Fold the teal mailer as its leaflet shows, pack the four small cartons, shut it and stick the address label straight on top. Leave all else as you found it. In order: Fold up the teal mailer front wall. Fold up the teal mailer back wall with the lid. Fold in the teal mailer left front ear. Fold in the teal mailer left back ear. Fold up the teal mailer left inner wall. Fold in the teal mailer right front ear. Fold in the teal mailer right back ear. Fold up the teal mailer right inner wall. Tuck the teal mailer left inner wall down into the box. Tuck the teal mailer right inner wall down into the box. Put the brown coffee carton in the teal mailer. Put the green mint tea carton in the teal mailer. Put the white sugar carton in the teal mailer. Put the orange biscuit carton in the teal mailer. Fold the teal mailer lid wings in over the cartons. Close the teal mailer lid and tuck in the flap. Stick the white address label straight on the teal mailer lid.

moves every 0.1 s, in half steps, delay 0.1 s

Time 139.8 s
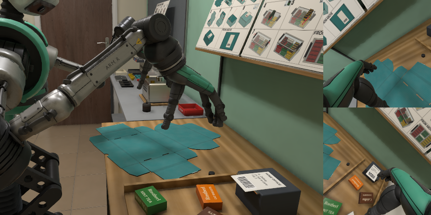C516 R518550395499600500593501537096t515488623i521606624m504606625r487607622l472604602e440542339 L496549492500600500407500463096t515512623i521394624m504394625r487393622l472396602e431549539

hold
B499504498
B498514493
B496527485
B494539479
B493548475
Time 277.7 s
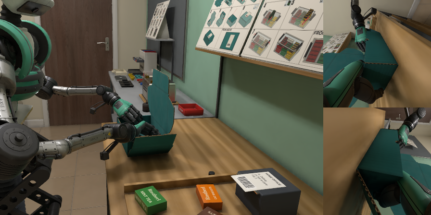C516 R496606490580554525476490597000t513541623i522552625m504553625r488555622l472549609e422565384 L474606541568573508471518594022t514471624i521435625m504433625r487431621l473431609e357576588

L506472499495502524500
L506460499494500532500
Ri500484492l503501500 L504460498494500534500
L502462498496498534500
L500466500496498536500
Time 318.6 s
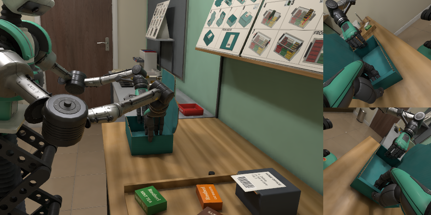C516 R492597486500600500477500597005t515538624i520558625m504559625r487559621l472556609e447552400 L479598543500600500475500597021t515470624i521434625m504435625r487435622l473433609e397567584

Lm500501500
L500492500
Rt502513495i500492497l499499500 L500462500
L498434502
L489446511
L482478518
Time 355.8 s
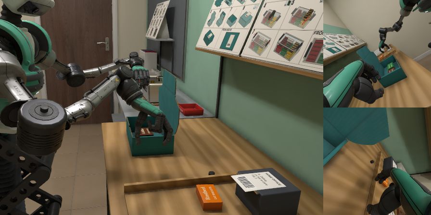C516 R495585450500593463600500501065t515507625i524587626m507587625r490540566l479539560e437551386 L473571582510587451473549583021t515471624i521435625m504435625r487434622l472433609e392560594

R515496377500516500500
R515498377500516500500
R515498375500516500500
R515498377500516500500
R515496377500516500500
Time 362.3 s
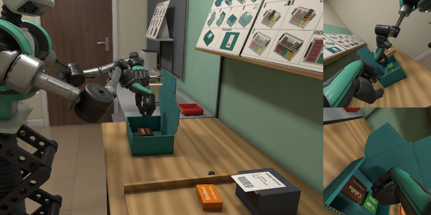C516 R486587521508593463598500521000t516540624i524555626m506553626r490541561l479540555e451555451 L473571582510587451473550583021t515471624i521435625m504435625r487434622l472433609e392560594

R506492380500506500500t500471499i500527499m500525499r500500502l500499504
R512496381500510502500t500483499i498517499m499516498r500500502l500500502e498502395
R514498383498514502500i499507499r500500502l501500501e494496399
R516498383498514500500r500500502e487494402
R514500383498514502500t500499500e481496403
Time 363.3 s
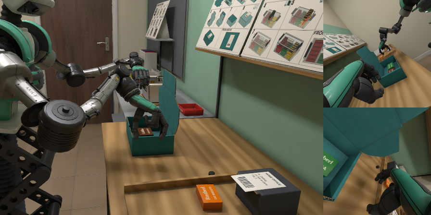C516 R492586461500593462600500501065t515507625i524587625m506587625r490540566l479539559e445555399 L473571582510587451473549583021t515471624i521435625m504435625r487434622l472433609e392560594

R516498383500514500500
R514498383500514500500
R514498383500514500500
R516498385500516500500e451442436
R516498385498516500500
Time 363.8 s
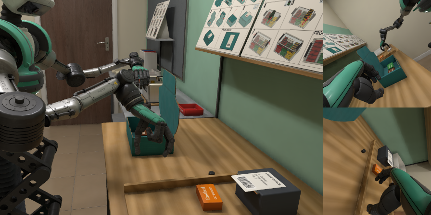C516 R496586434496593463600500490065t515507625i524587625m506587625r490540566l479539559e432545379 L473571582510587451473549583021t515471624i521435625m504435625r487434622l472433609e392560594

R516498383498514500500
R516498385500514500500
R516496383500514500500
R514498385500514500500
R516506385500514500500
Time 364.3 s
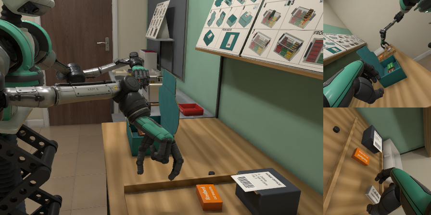C516 R500585401490592463597501476065t515507625i524587625m506587625r490540566l479539559e420530367 L473571582510587451473549583021t515471624i521435625m504435625r487434622l472433609e392560594

R515518391500514500500
R513550411
R509574439
R504560468
hold
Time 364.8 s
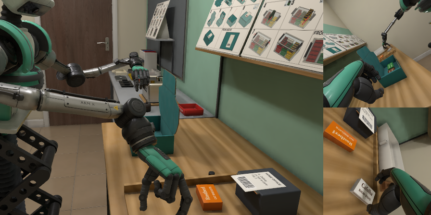C516 R503597378487592464595502469065t515507625i524587625m506587625r490540566l479539559e414523364 L473571582510587451473549583021t515471624i521435625m504435625r487434622l472433609e392560594

hold
hold
hold
hold
R500530500
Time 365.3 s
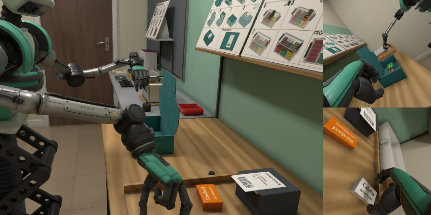C516 R503598378487592464595501469065t515507625i524587625m506587625r490540566l479539559e414524364 L473571582510587451473549583021t515471624i521435625m504435625r487434622l472433609e392560594

R498556500
R496558502
R498536500
R500518500
hold
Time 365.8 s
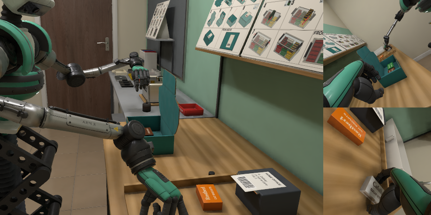C516 R503608378487592464595501469065t515507625i524586625m506587625r490540566l479539559e416528365 L473571582510587452473549583021t515471624i521435625m504435625r487434622l472433609e392560594

hold
hold
R498502500t500502500i501496501m500497500
R498500500t500504500i501494501m500495500
Rm500495500
Rt500504500i500496500m500495500
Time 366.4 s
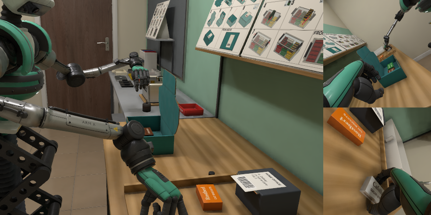C516 R503608378488593464595500469060t515509625i524585626m506583625r490540566l479539559e416528365 L473571582510587451473549583021t515471624i521435625m504435625r487434622l472433609e392560594

Rt500504500i500496500m500495500
Rt500504500m500495500
Rt500504500m500495500
Rt500504500m500495500
Rt500504500m500495500
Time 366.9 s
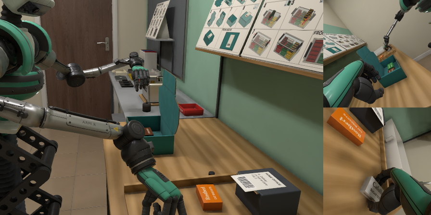C516 R503608378488593464595500469051t515515625i523584626m506576625r490540566l479539559e416528365 L473571582510587451473549583021t515471624i521435625m504435625r487434622l472433609e392560594

Rt500504500m500498500
Rt500499500i500501500
Rt500508499i500496500m500495499r500500499
Rt501516497i500492499m500491497r500500497l500500498
Rt501523495i499488499m500488496
R498498498m500488496r500500497l501500497
R498482498t501522495i500492499m500483495r500500497
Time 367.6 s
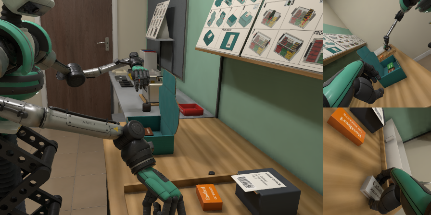C516 R503608378488593464595500469042t516520624i523579625m506575626r490540564l479539558e416529365 L473571582510587451473549583021t515471624i521435625m504435625r487434622l472433609e392560594

R498458500t500522495m499481495l501501497
R499424508r500500497
R498402520l500500498
R495406546500498500500t500523494i500496500r500501497l500500498
R490426569500496500500
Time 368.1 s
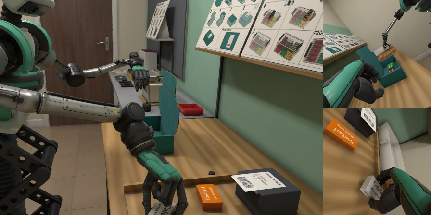C516 R503594380488592464595501469040t516520624i523576625m506574626r490540560l479540554e414523364 L473571582510587452473549583021t515471624i521435625m504435625r487434622l472433609e392560594

R487458593500494500500
R485482607500490500500m500482494r500501498l500501498
R485498613500488502500
R485500613500488502500e547552530
R485502613500488500500t499522494r499501499l500501499e548554536
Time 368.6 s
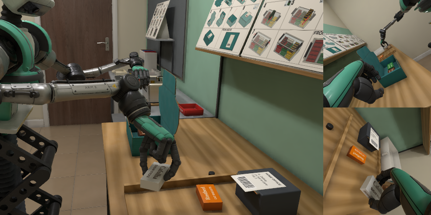C516 R500584400490593463597500475040t516521624i523576625m506574626r490541557l479540552e419530366 L473571582510587452473549583021t515471624i521435625m504435625r487434622l472433609e392560594

R485500613500486500500
R483504611500486502500t498519496i500497500m500484495r499502499
R485502611500486500500t498515497i500499500m500485495
R485502611500488500500
R483502613500488500500
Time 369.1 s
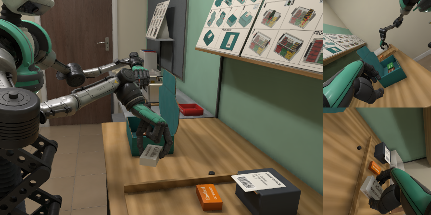C516 R496584432495592462599500487040t516520624i523576626m506574626r490543555l478542551e432544378 L473571582510587452473549583021t515471624i521435625m504435625r487434622l472433609e392560594

R485500613500488500500t499519496i500498500m500484495
R485500613500488500500t499521495i500497499m500483494e547532578
R485500611500486500500t499519496i500498500m500484495e545524582
R483500611500486500500t499516496i500500499m499485495e538522585
R483502611502486500500t499516497e534520589
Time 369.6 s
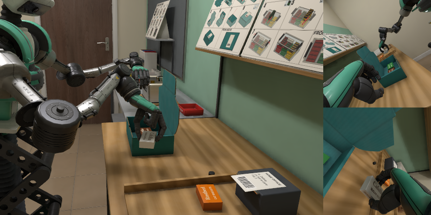C516 R492584461499592462600500498040t515520624i524576625m507574626r490543555l478542551e444554398 L473571582510587452473549583021t515471624i521435625m504435625r487434622l472433609e392560594

R483500611502488500500e529514592
R483502611500488500500i500499500e525508592
R485500613500488498500e521500593
R485502613502486500500t499517496i500498500e515498592
R483500611502486500500t499520495i500497500m500484494e509496592
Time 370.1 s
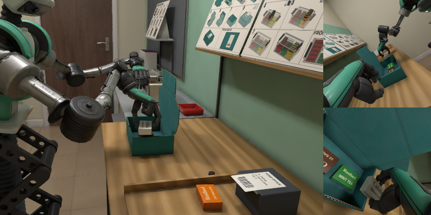C516 R487585489503592462600500509041t515520624i524577625m506574626r490543555l478542551e452557422 L473571582510587452473549583021t515471624i521435625m504435625r487434622l472433609e392560594

R485502609502486500500t499522495i500496500m500483494
R489504609500488498500t499523494m500482494
R499510609500492498500
R508514602502494498500
R509512563
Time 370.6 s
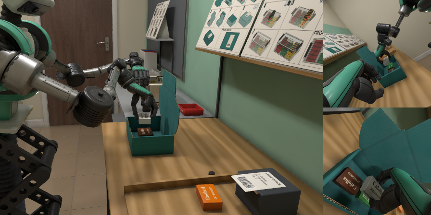C516 R485586518507592462598500519040t515520624i524576625m506574626r490543555l478542551e452556447 L473571582510587452473549583021t515471624i521435625m504435625r487434622l472433609e392560594

R503506525
R502500500
Rt499516497i499500500m500485495
hold
hold
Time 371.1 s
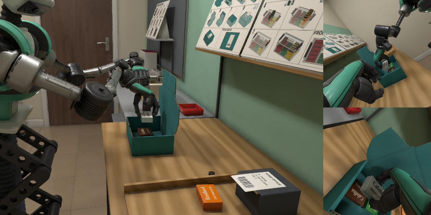C516 R486588526508593463598500521040t515520624i524576625m506574626r490543555l478542551e450555454 L473571582510587452473549583021t515471624i521435625m504435625r487434622l472433609e392560594

R500532500i500499500
R500562498e493516495
R500568498t499518496
R500548500500500500500t499520495i500498499m500484494
R498534500t500522495i500496500m500483494
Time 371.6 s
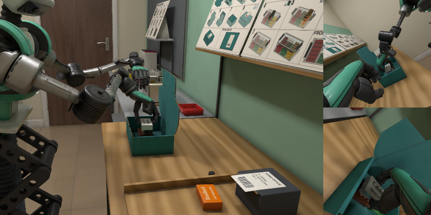C516 R486597526508593463598500521041t515520624i523576625m506574626r490543555l478542551e449557454 L473571582510587451473549583021t515471624i521435625m504435625r487434622l472433609e392560594

R500522500t499516497i500499500m500485495
Rm499485495
Rt499518496
Rt500520496i500498500m499484495
Rt501523494i500497499m500483494
R500506498t501518496i500497500m500487496
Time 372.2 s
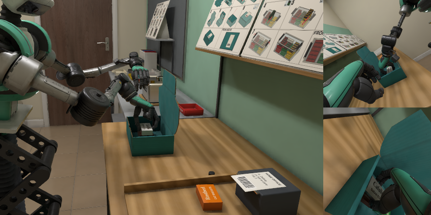C516 R486602527508593463598500521040t514520624i523576625m506574626r490543555l478542551e448559454 L473571582510587451473549583021t515471624i521435625m504435625r487434622l472433609e392560594

Rt500506499i500499500m500495499
Rt500499500i500501500m500501500
Rt500499500i500502500m500501500
Rt500498500i500503500m500502500
Rt500498500i500503500m500502500
Rt500494500i500507500m500507500r500499501l500499501
Rt501489500i500512500m500511500r500499502
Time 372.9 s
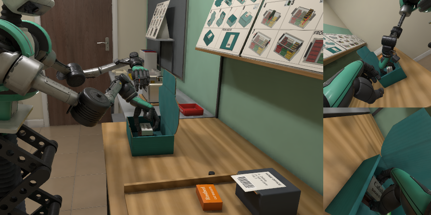C516 R486603527508593463598500521046t514517624i523578625m506576626r490543555l478542551e448559454 L473571582510587451473549583021t515471624i521435625m504435625r487434622l472433609e392560594

Rt501489500i500511500m500512499r500498506l500499504
Ri500506500r500499504l501499504
Ri500501500r500498507l501499506
R498498500m500501500r500499505
R498494500r500499505l501499504
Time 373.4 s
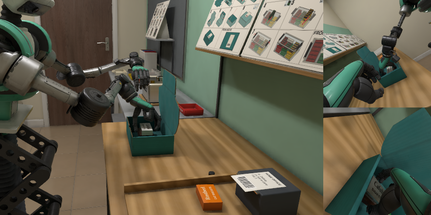C516 R486603526508593463598500521070t515505624i523590625m506590625r490541561l478540555e448559453 L473571582510587451473549583021t515471624i521435625m504435625r487434622l472433609e392560594

R500474500r500500502l500500502
R500448496
R497422473l500500501
R494412445
R503436410e524490420
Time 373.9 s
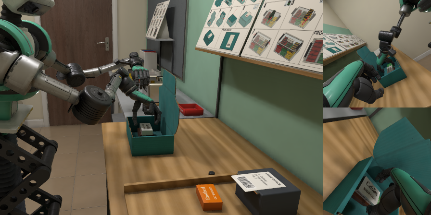C516 R486593525508593463598499521070t515504624i523590625m506590625r490540566l478539559e450557452 L473571582510587451473549583021t515471624i521435625m504435625r487434622l472433609e392560594

R516468385498502502500e518498395
R523492372498504502500e506502384
R527500370e496502381
R527500370500504502500e486496380
R525500370e478492383
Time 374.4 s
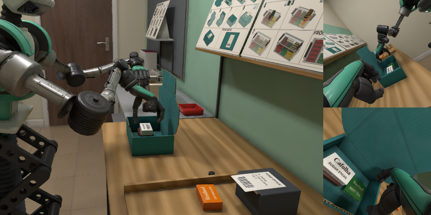C516 R490585497508593463598499520070t515504624i523590625m506590625r490540566l478539560e453556426 L473571582510587451473549583021t515471624i521435625m504435625r487434622l472433609e392560594

R525498372500504500500e469484386
R527500372498504500500e463478389
R537500375498504500500e462470399
R548500381500504502500
R564498389500504500500
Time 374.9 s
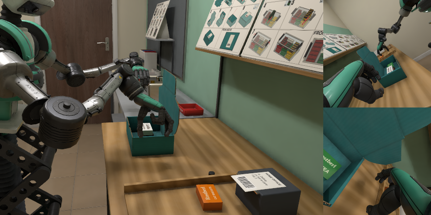C516 R497585464506593463599500517070t515504624i523590625m506590625r490540566l478539560e445552397 L473571582510587451473549583021t515471624i521435625m504435625r487434622l472433609e392560594

R575498394500504500500
R582498399500504500500
R584500401500504500500
R582512403
R580526407500502498500e493488487
